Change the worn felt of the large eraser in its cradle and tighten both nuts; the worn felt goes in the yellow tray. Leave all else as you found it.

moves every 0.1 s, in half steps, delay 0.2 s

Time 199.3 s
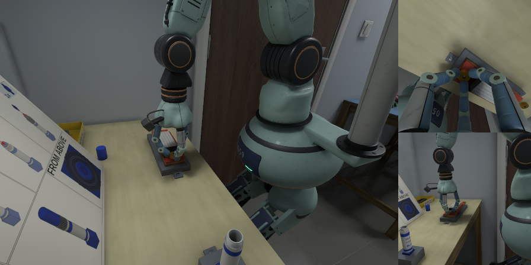C527 R486570354500600500460500592019t500481646i514509646m484508647e518428369

R500500500500566500500
R500500500500524500500
Ri491497496m509493495
Ri489497495m510493494
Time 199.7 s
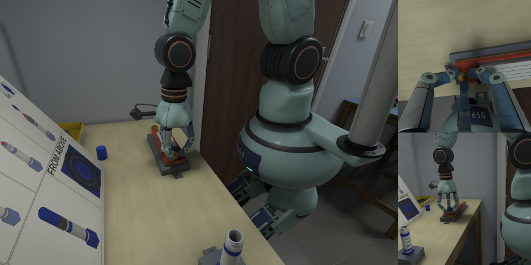C527 R486570354500600500529500596019t500481646i515508646m484508647e518428369

Rt500506498i492498497m508494496
R500498500500498500500t500502499i497499499m503498499
R500498500500494500500t500499500i501501500m499501500
R500496500500478500500t500498500i502501500m498501500
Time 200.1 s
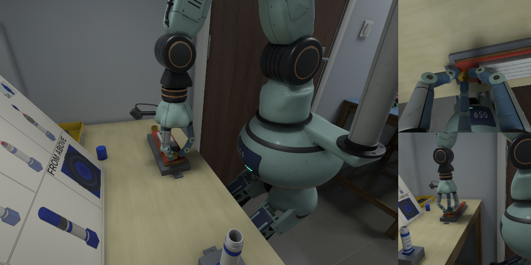C527 R486570354500600500530500595020t500481646i515507646m484508647e518428369

R500492500500458500500
R500492500498428499500
R500492500498402499500i501501500m498501500
R500496500500390500500m499501500
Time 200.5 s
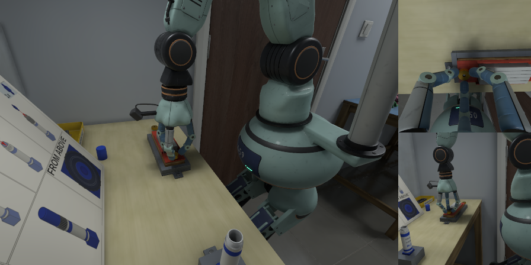C527 R486569354500600500506500600024t500479646i517509646m483509647e519427369

R500498500500388500500i501502500
R500500500500388500500
R500500500500390500500
R500500500500390500500
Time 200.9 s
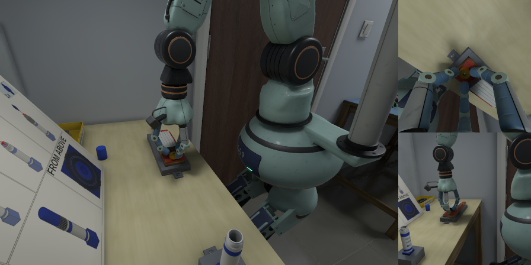C527 R486568354500600500439500579026t500479646i518510646m481510647e520427369

R500500500500390500500
R500500500498390499500
R500500500498390499500
R500500500500388500500
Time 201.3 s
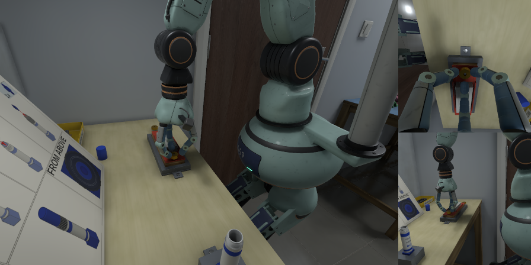C527 R486568354500600500400500498026t500479646i518511646m482510647e520427369

R500500500500388500500
R500500500500388500500
R500500500500388500500
R500500500500390500500
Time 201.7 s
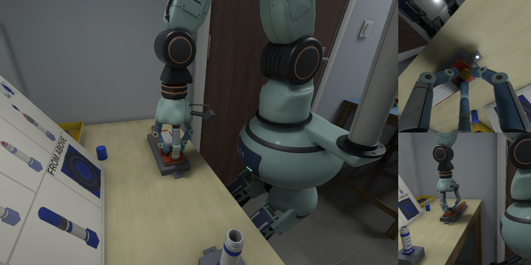C527 R486568354500600500435500424026t500479646i518511646m482510647e520427369

R500500500500388500500
R500500500500390500500
R500500500498390499500
R500500500498388499500
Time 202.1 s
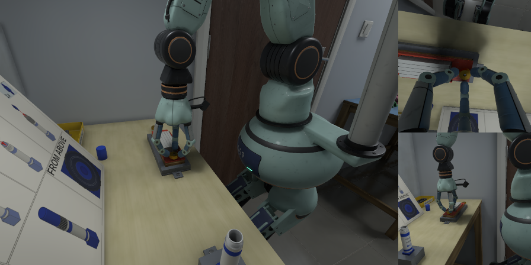C527 R486568354500600500513500401026t500479646i518511646m482510647e520427369

R500500500499388502500
R500500500499390502500
R500500500500390500500
R500508500500388500500
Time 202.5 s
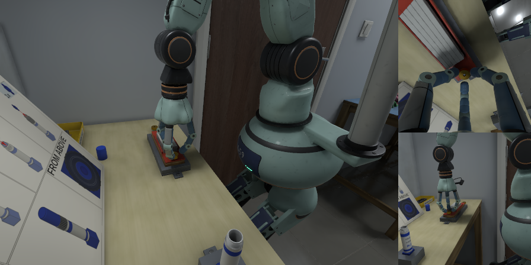C527 R486568354500600500583500444026t500479646i518511646m482510647e520427369

R500514500500396500500
R500510500500436500500
hold
hold
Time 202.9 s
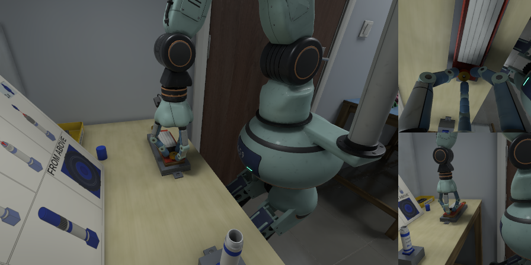C527 R486570354500600500598500518026t500479646i518511646m482510647e518428369

R500500500500500500500
hold
Rt500504500i496498500m505497500
R500500500500502500500
R500500500500506500500t500502500i496497500
R500500500500514500500t500502499i498499499m504498498
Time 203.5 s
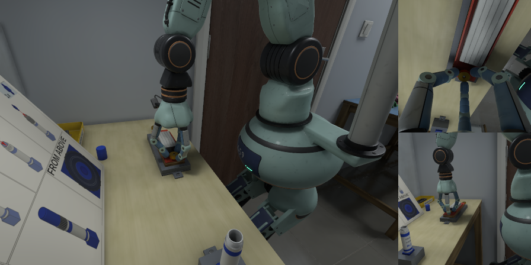C527 R486570354500600500598500522025t500480646i518510647m482510647e518428369

R500500500500528500500t500505497i494497496m508495495
R500500500500564500500t500507497i493496496m508495495
R499500502500596500500
R499500502500610500500i493497497m508494496
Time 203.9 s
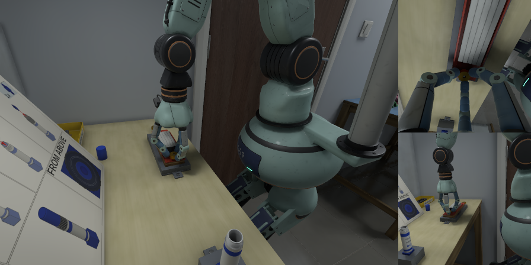C527 R486570354500600500599500514021t500481647i516509647m484509647e518428369

R500498500500614500500i492496496m509493495
R500498500500612500500t500507497i491495495m510492494
R500500500502612501500i490495495m511492494
R499500502501614498500
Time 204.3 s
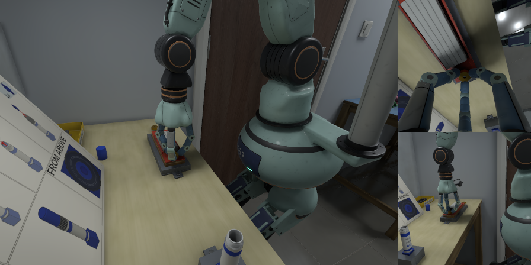C527 R486570354500600500578500437020t500482646i515509646m485510647e518428369

R499500502501612498500
R499500502500612500500
R500498500500614500500
R500498500500614500500
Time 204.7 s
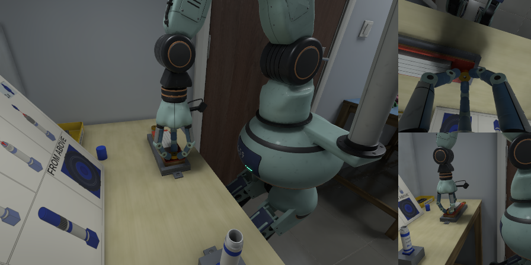C527 R486570354500600500504500400020t500482646i515509646m485510647e518428369

R499500502500614500500
R499500502500614500500
R500500500501612498500t500507497m509491494
R500498500501614498500
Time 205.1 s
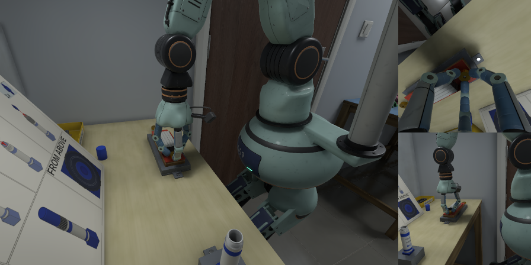C527 R486570354500600500427500431020t500482646i516509646m485509646e518428369

R500498500500614500500
R502500501500614500500
R502500501500616500500t500505497i493498497m504493497
R500500500500614500500t500506497m505493497
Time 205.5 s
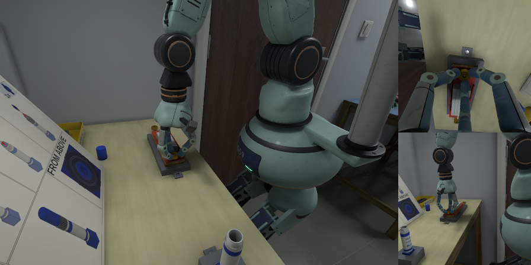C527 R486570354500600500400500498019t500482646i515508646m486509646e518428369

R500500500500612500500t500507497i491497496m506493496
R500500500500614500500t500506498i492498497m506493497
R500500500500612500500i493499497m505493497
R500500500500612500500i493499497m504491496
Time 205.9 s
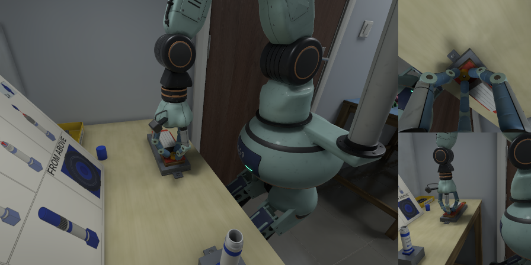C527 R486570354500600500442500581020t500481646i516508646m485509646e518428369

R500502500501606498500t500507497i492499497m506491496
R500502500501568498500m504491497
R500502500500524500500t500505498i494502499m502493498
Ri495501499m502495499
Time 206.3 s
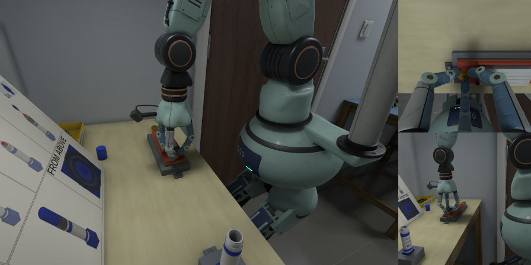C527 R486569354500600500520500598018t500482646i515507645m486509645e518428369

hold
Rt500503499i497500499m502497499
R500504500500498500500t500501500i499500500m501499500
R500504500500492500500t500499500i501501500m499500500
R500502500500476500500t500498500i502501500m498501500
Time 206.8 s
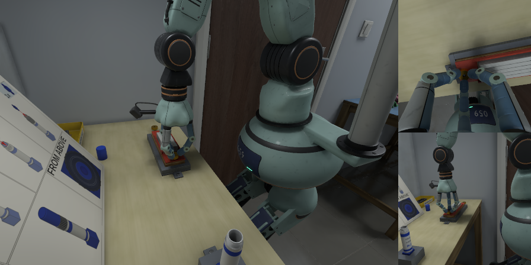C527 R486569354500600500531500595016t500483645i513508645m486507645e519427369

R500498500500458500500
R500494500500440500500
R498492499500424500500
R498496499499418502500t500499500i502501500m498502500
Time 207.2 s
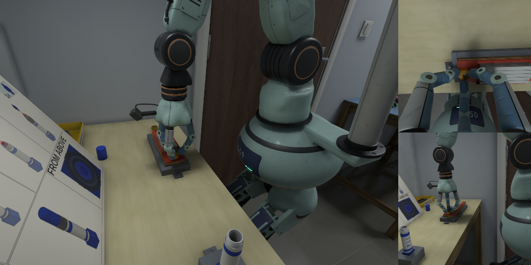C527 R486569354500600500514500599019t500481646i515509645m485508645e519427369

R500500500499418502500t500498501i502501501m498502501
R500508500500416500500i502502501m498502501
R500516500500422500500i502501501
R500512500500452500500
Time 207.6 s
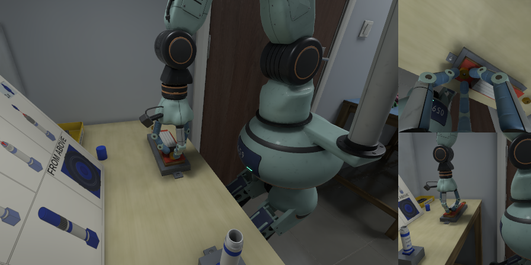C527 R486568354500600500450500586023t500480646i517510646m483509646e520427369

R500504500500482500500m499501500
hold
hold
Rt500505500i497498500m503498500
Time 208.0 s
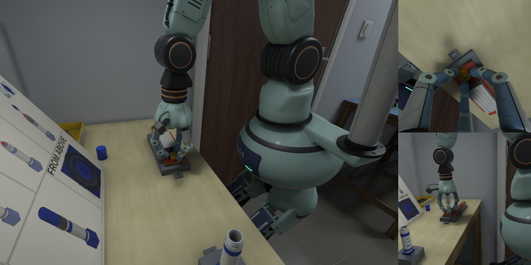C527 R486570354500600500426500567025t500479647i518510646m482510646e518428368

hold
Rt500501500i496498500m504498500
Rt500503498i498499499m502499499
Rt500508496i492495496m508496496
Rt500513494i486492492m514492492
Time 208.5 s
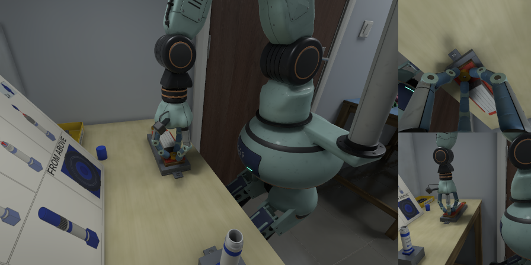C527 R486570354500600500426500568021t500481647i516509646m484509646e518428368

R500500500500502500500t500514493i485491491m515491491
R500500500500508500500t500514494
R500500500500514500500t500513494i486491492
R499500502500518500500
R499500502500520500500m514491492
R500500500500520500500
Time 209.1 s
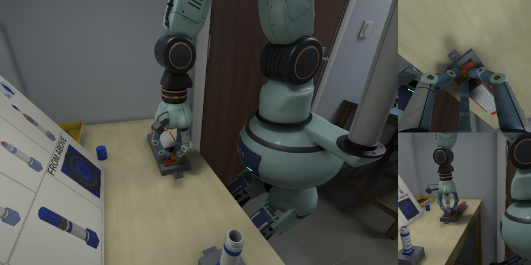C527 R486570354500600500429500571019t500482646i515509646m485509646e518428368

R500500500500520500500
R500500500500520500500i484494492m512490493
R500500500500520500500
R500500500500520500500i483495492m511488493
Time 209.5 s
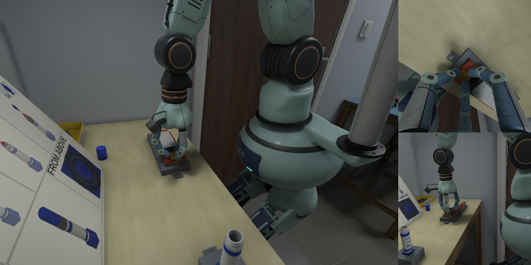C527 R486570354500600500442500581019t500482646i517507646m487510645e518428368

R499500502500520500500
R499500502500520500500i482496492m510487493
R500500500500520500500
R500500500500520500500
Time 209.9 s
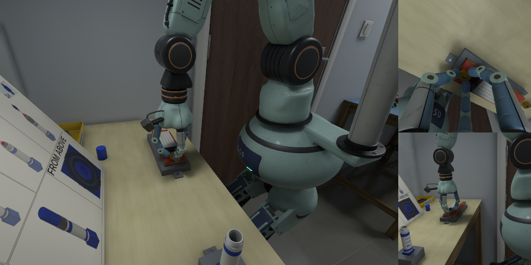C527 R486570354500600500453500588019t500482646i517506646m487510645e518428368

R499500502500520500500i481497491m509486492
R499500502500520500500
R500500500500520500500
R500500500500520500500i481498491m508485493
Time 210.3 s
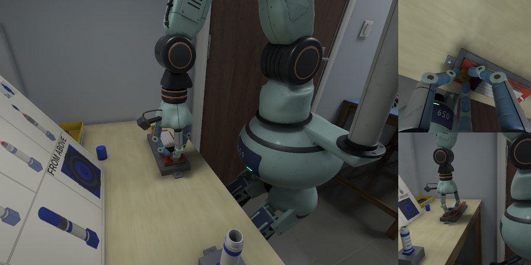C527 R486570354500600500468500595019t500482646i517506646m487510645e518428369

R499500502500520500500
R499500502501522498500t501513494i480499491
R500500500501522498500
R500500500502520501500t501513494m508484492
